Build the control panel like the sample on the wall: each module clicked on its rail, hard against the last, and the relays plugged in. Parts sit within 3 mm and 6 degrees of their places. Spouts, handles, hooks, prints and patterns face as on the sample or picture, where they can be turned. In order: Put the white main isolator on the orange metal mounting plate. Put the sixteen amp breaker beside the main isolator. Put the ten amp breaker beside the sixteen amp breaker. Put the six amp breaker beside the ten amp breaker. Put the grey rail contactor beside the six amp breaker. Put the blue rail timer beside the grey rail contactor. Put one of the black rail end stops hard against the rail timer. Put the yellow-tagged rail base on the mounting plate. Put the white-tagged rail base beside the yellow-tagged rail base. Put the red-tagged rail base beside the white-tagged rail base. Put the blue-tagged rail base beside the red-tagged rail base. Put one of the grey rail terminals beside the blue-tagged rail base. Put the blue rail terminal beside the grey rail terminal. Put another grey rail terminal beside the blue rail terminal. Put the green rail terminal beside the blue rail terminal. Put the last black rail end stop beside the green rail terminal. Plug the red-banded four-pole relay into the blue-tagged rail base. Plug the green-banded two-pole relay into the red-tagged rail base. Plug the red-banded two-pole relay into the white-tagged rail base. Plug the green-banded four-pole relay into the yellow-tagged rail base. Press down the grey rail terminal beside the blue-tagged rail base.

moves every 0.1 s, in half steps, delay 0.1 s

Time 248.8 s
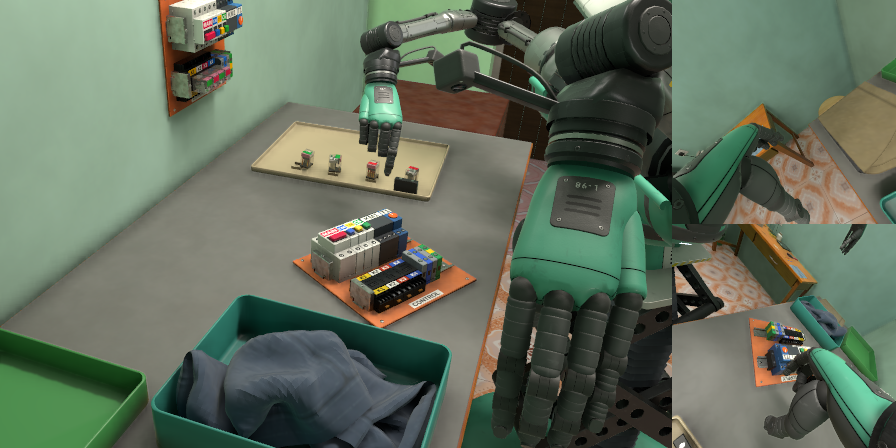C530 R530627530499600499515499401043t515507624i515586626m506543574r490540566l479539559e586578606 L536576334500600500534500594096t515512623i521394624m504394625r487393622l472396602e614578360

R526504553502426498500
R530508553502426498500
R532512554502424498500
R536520552502424498500
R537530550502430498500e496504499
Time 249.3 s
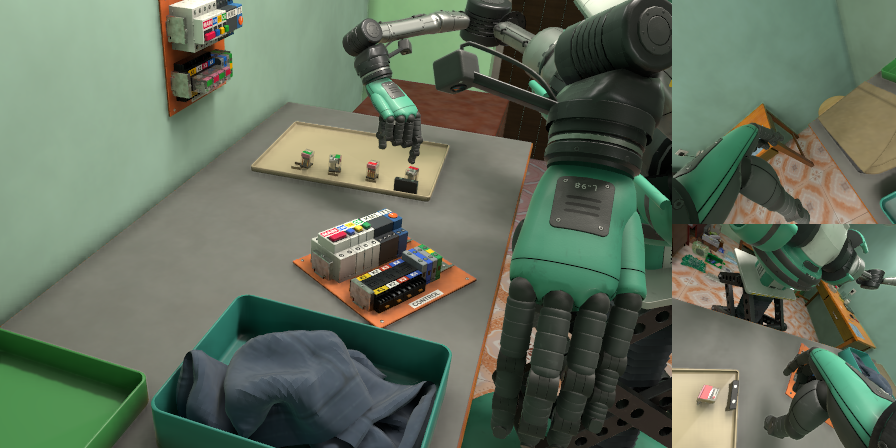C530 R537630544500600498574499433043t515507624i515586626m506543574r490540566l479539559e583580605 L536577334500600500534500594096t515512623i521394624m504394625r487393622l472396602e614578360

R530550539502446500500e498504500
R520564525504464501500
R512560514504482499500
R503542505502494500500
R500522500
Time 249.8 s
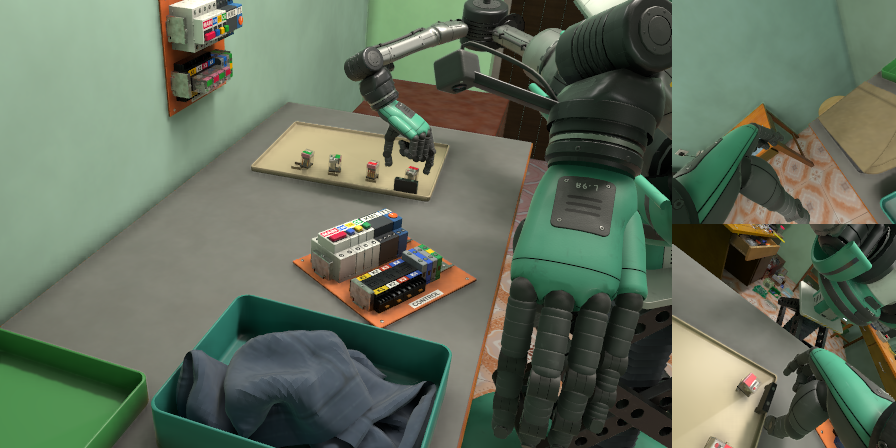C530 R543643551501600499593499463043t515507624i515586626m506543574r490540566l479539559e583582605 L536576334500600500534500594096t515512623i521394624m504394625r487393622l472396602e614578360

hold
hold
hold
hold
R500514500t499505500i500497500
R500526500500498500500
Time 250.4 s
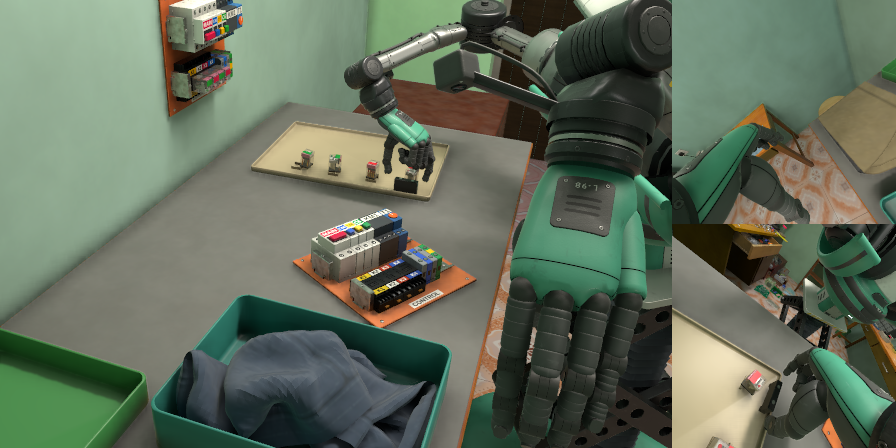C530 R543645551500600499593500463043t515507624i515586626m506543574r490540566l479539559e583583605 L536576334500600500534501594096t515512623i521394624m504394625r487393622l472396602e614578360

R500530500t500505500
R500526500t500504500i500497500
R502514500t500503500i500497500
R502504500t500503500i500497500
Rt500503500i500496500
